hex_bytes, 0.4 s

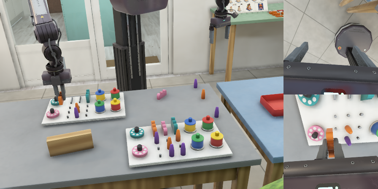R -378 582 1091, 0 100 0, 99 0 12, 13. L 402 513 1561, 0 100 -1, -82 0 -57, 110. Base. Camera 686, -3 47 88, 100 5 0

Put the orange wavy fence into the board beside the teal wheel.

C7F8BE8DA8017FB82DFFF8017FC801800800800000800800800
